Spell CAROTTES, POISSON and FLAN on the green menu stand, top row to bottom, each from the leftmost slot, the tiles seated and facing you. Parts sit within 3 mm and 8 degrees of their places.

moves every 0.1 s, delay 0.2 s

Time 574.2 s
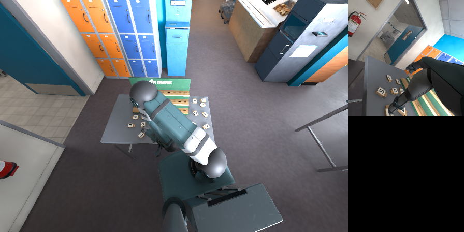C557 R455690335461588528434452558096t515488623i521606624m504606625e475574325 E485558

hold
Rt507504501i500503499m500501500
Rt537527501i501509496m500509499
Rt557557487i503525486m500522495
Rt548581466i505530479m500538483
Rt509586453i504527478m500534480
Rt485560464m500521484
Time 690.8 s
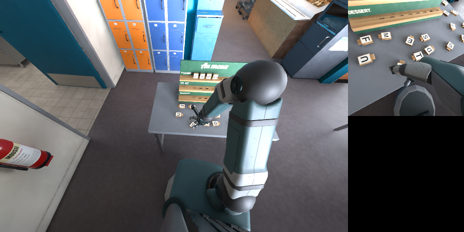C557 R530682345442581492574556537000t566550609i521542563m504552624e544541302 E516558

R484509478491502498500
R492506489495501499500
R497502496t502499500
Rt507502496
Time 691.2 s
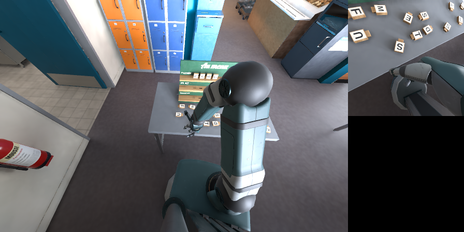C557 R522685333442580483576560524000t561546614i521542563m504552624e538543303 E516558

Rt506503495
Rt504502496 B501500499
Rt501501498 B504500491
Rt500502499 B511500477
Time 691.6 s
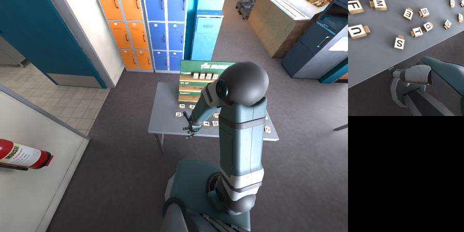C557 R521685333443580482576560524000t567548610i521542563m504552624e538543303 E516558

B520499459
Rt499503499 B527499445
R502501502t499501499 B532498436
B534498432
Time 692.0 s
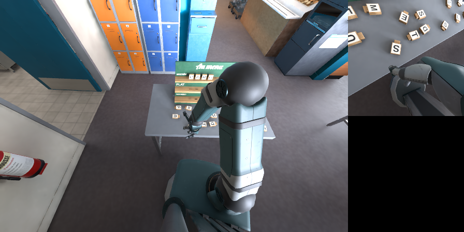C557 R522685333443580482576560524000t567550609i521542563m504552624e540543305 E516558

B535498430
Rt498500501 B533498434
Rt496499503 B528498443
R500499499t495497504 B521499456
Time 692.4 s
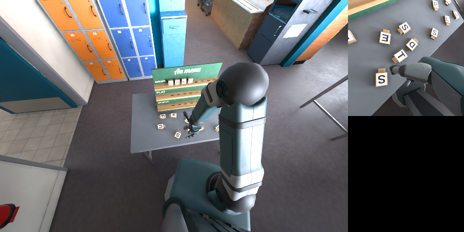C557 R522685333443580482576560523000t566551608i521542563m504552624e540543305 E516558

Rt496496504 B514499473
R499499498 B506500488
hold
Rt502500499
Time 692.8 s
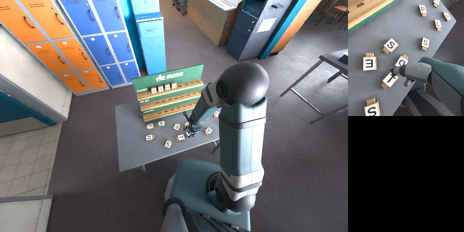C557 R522685333443580482576560523000t561548612i521542563m504552624e538543303 E516558

R499500500t507503496
Rt505504495
R500500500t503503497
Rt501501499
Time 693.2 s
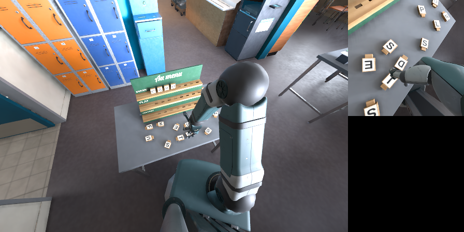C557 R521685333443580482576560524000t565549610i521542563m504552624e538543303 E516558

Rt500501499
Rt500500499
hold
Rt499501500
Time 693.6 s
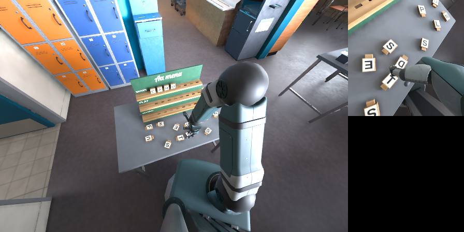C557 R521685333443580482576560524000t567551608i521542563m504552624e538543303 E516558

R502503500t499501500
R504509501500501500500
R506512501500502500500t500499500
R506512501t499498501
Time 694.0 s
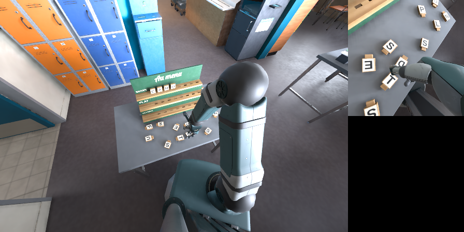C557 R522686333443580482576560523000t566552608i521542563m504552624e538544304 E516558

R504508500500501500500t497498503
Rt495497504
R501500500t496497504
Rt498497503
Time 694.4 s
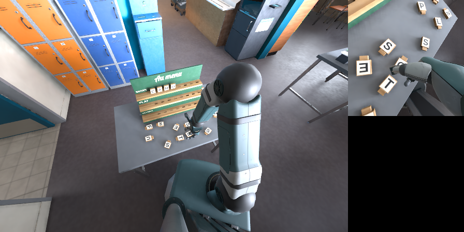C557 R524690333442580483577560522000t564550610i521542563m504552624e538546307 E516558

hold
Rt502499500
Rt506505495m500498498
Rt506504495m500492495
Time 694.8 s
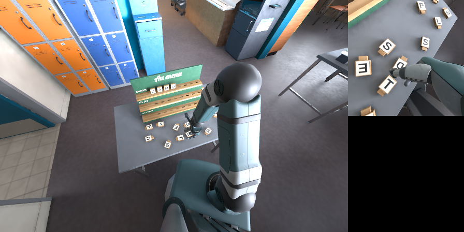C557 R524690333442580483577560522000t561547613i521542563m504552624e539546307 E516558

Rm500493495
Rt501502499m501494495
Rt500501499m501497496
Rm500498496
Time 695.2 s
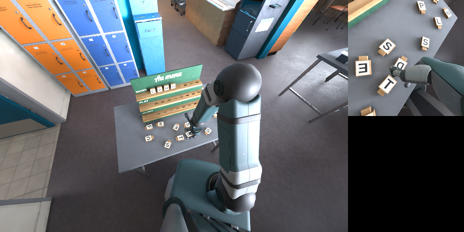C557 R524690333442580483577560522000t567551608i521542563m504545619e539546307 E516558

Rm500498496
Rt499501500m500498497
Rt499501500m500499498
hold
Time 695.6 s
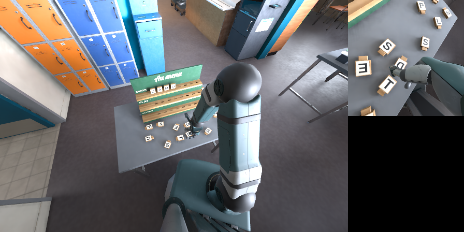C557 R524690333442580483577560522000t567552608i521542563m505542613e539546307 E516558

hold
R492502498t501498500
R483503497
R478506496
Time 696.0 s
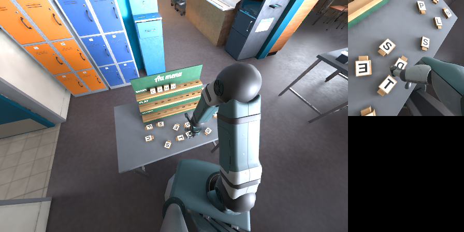C557 R524690333442580483577560522000t566552608i521542563m505541612e538546308 E516558

R477508495
R481512496
R486515498
R493516499
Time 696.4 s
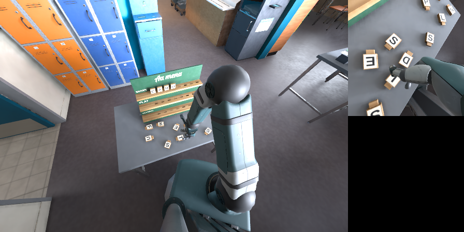C557 R515693331442580483577560522000t567551608i521542563m505541612e531549309 E516558

R498514499
R500511500
R501509500
R500506502
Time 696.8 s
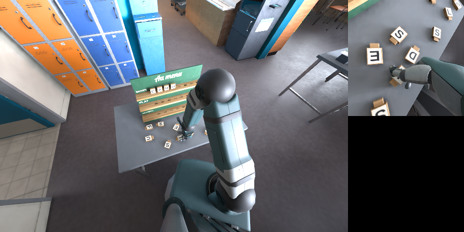C557 R512699331442580483577560522000t567550608i521542563m505541612e528554313 E516558

R500504502
R499503502
R499502502
R500502501
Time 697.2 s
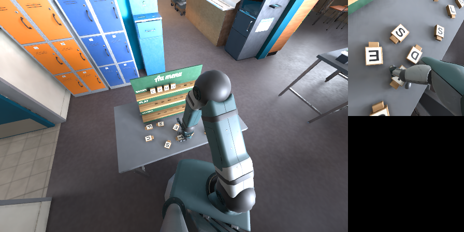C557 R512702331442580483577560522000t567550608i521542563m505541612e527556314 E516558

R500502500
Rm500501501
R500501500i500501501m500502502
Ri499501501m501503503
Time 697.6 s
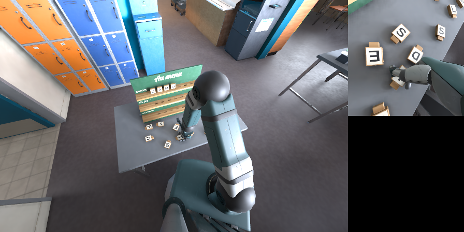C557 R512702332442580483577560522000t567550608i521542563m505540611e527556315 E516558

Ri499501502m500504503
Rt491507502
Rt491507501
Rt491507501i501500499
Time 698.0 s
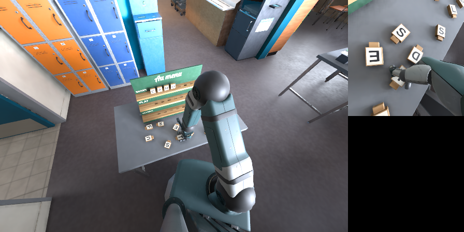C557 R512702332442580483577560522000t565552609i520543565m505540612e527556315 E516558

Rt491508500i501499498
Rt492508500
Rt492508499
Rt492507499m500502501
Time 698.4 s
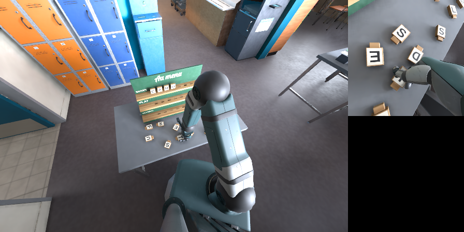C557 R512702332442580484577560522000t557558610i521542563m505542612e527556315 E516558

Rt494506499m500501500
hold
Ri500500501m500500499
Rm500499499
Rm500498499
Rt496503499m500497500
hold
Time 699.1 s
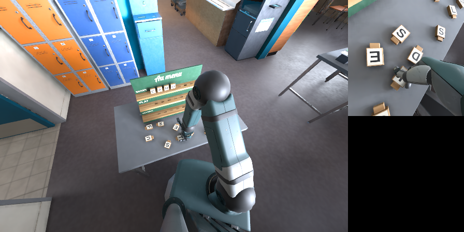C557 R512702332442580484577560523000t556558611i521542564m505542611e527556315 E516558

R500500499
R500497499t496504500
R500493499m500500499
R500489500m500501499
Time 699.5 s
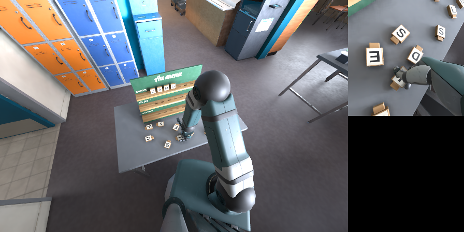C557 R512702332442580484577560522000t556558610i521542564m505540612e527556314 E516558

R500487500m500503500
R500487500
R500492500
R500497500m500498500
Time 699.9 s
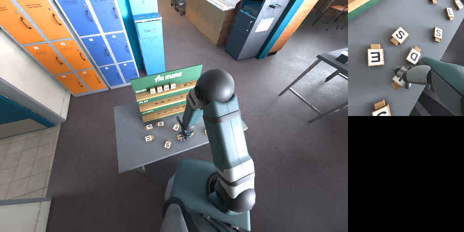C557 R512697332442580483577560522000t556559611i521542564m505543612e529552311 E516558

hold
hold
Rt492504499m500505504
Rt492505499
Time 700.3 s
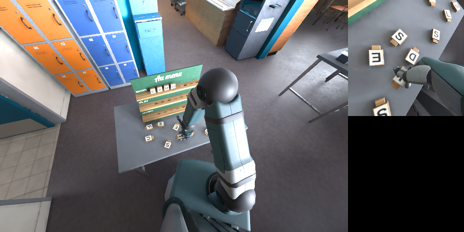C557 R512696332442580483577560522000t556559611i521542564m505543613e529551310 E516558

Rt492506498m500505503
Rt492506498m501505503
hold
Rt494504499
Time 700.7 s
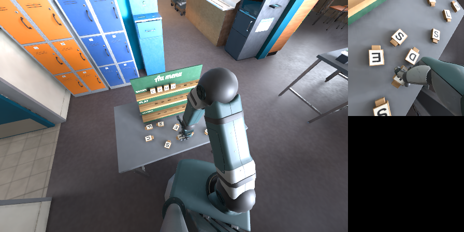C557 R512696332442580483577560522000t554561610i521542564m505550618e529551310 E516558

hold
hold
hold
R501492503501499501500
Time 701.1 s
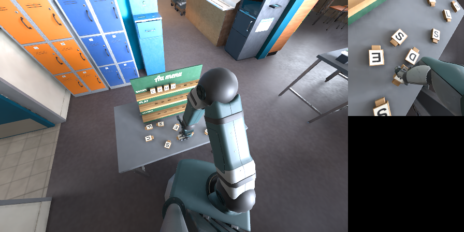C557 R512696332442580483577560522000t554562609i521542564m505554620e529551310 E516558

R501483508503497501500
R503476519508494502500
R504474529512490503500
R505472539516486503500
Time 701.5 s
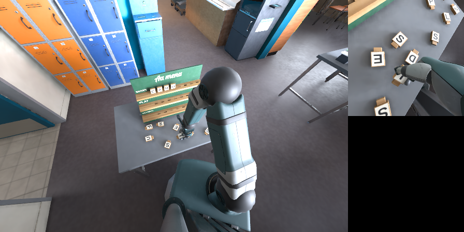C557 R512691334442580484575560526000t554561609i521542564m505554620e532547306 E516558

R504472545519484502500
R504473547520483500500
R505474548521482498500
R505475547521482496500
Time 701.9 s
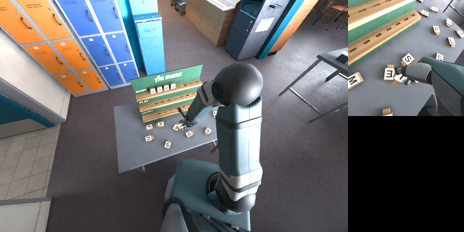C557 R514680351442581491565553554000t554561609i521542564m505554620e537542302 E516558

R504475547522483494500
R503475547522483493500
R503476547522484491500
R503477546522484490500
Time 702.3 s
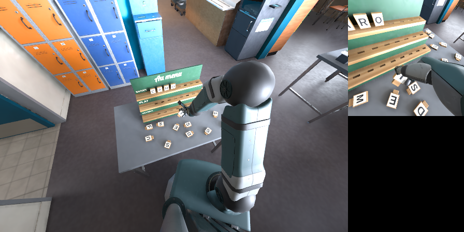C557 R516669371449586502550528582000t554561609i521542564m505554620e540541302 E516558

R503477546522485488500
R503478546522486487500
R502479546522487486500
R501481546522488486500
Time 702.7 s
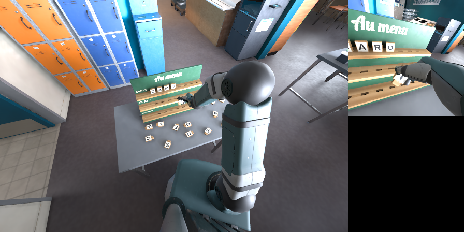C557 R517660392460590519531494595000t554561609i521542564m505554620e541543305 E516558

R500482546522489485500
R500487545521491485500
R499493541518493487500
R498500532512496491500
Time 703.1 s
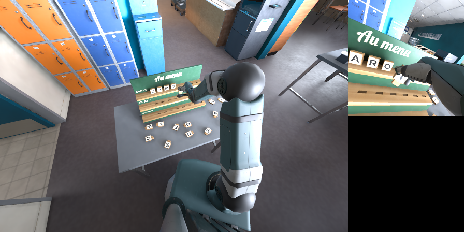C557 R518652412475588541509460591000t554561609i521542564m505554620e541549312 E516558

R497505523507497495500
R498505512504499498500
hold
hold
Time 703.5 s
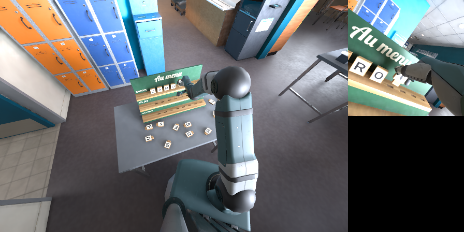C557 R517652425482583552498447584000t554561609i521542564m505554620e540556318 E516558

hold
hold
R498501502493500499500
R497502504486500499500
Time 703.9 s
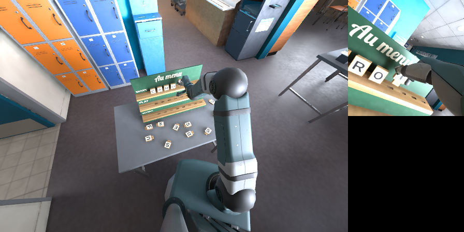C557 R517652425482583553498446584000t554561609i521542564m505554620e540556318 E516558

R495502507484500499500
R495504509485501500500
R497506510488501500500
R500508509493501500500
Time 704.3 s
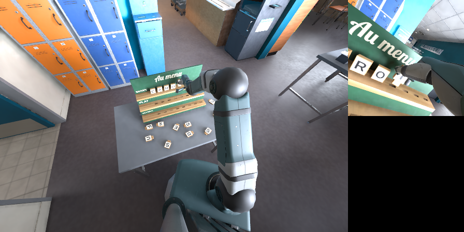C557 R516653426483591538498461592000t554561609i521542564m505554620e540556318 E516558

R501507507497500500500
R501506506499500500500
R502505505
R502504505
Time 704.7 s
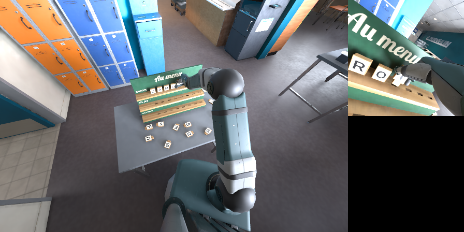C557 R515656430484594529499470595000t554561609i521542564m505554620e539560321 E516558

R501503504500500500500
R501503503
R501502503
R501502502501500500500
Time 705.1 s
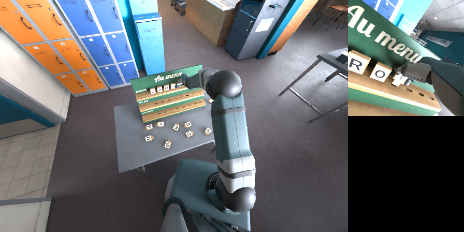C557 R516658431484594529499471596000t554561609i521542564m505554620e539562322 E516558

R501502500504500500500
R502502498508499500500
R502503496512499500500
R501503495514499500500
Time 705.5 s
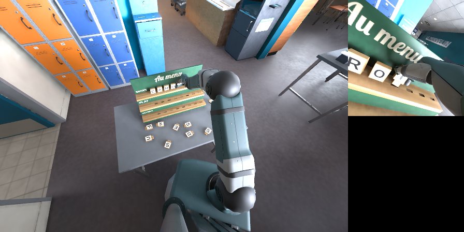C557 R516659432484593532499467594000t554561609i521542564m505553620e540562322 E516558

R500503496509499500500
hold
R500500500501500500500
hold
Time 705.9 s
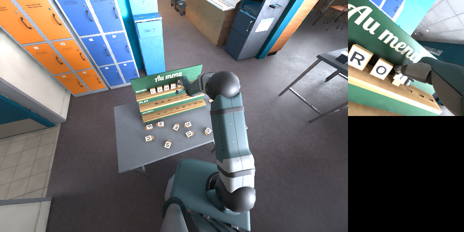C557 R517660431484588545497454589000t555561609i521542564m505553620e539563323 E516558

hold
R500502498505499499500
R500504496510498498500
R500506495512498497500
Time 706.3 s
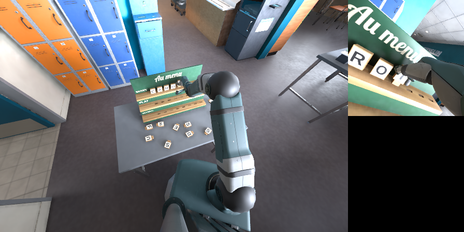C557 R517660431484587547497452588000t555561609i521542564m505553620e539563323 E516558

R500506496511498497500
R500505497507499498500
R500504498504499498500
R500502499
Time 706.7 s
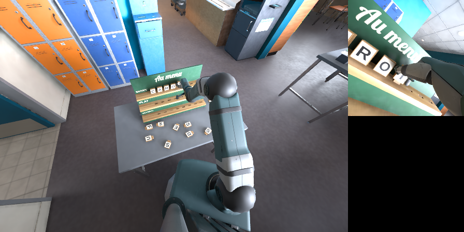C557 R517662430486579559493440579000t555562609i521542564m506553620e539566325 E516558

R500501499501500500500
hold
hold
Rt503490505m499497500
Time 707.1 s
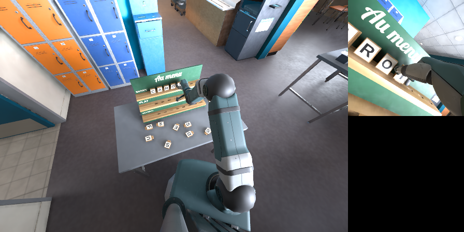C557 R517662429486578561492437578000t555561609i521542564m506553620e539567325 E516558

hold
Rt506491503m499497500
R500500500t503496501m500497500
Rt503497500m500499501
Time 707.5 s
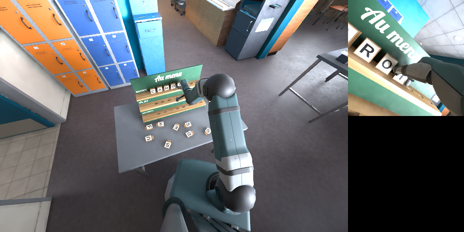C557 R517662429486578561492438578000t557553613i521542564m505551620e539567325 E516558

Rt508497497m500501501
Rt507497498m500502502
Rt504496499m500502502
Rt502496500m500502502
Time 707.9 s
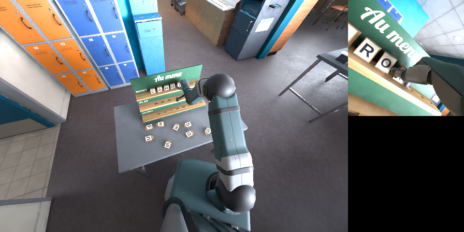C557 R517662430486578561492438578000t561552612i521542564m504550621e539567326 E516558

Rt500496501
Rt499496502
Rt499496502
Rt499496502
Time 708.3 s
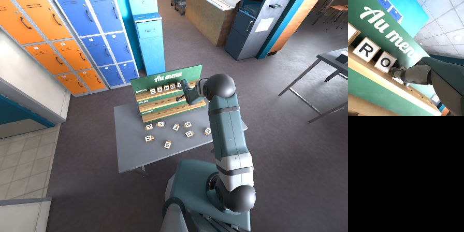C557 R517662430486578561492437578000t561551612i521542564m504552623e539567326 E516558

Rt499496502
Rt499496502
Rt498496502
Rt498496502
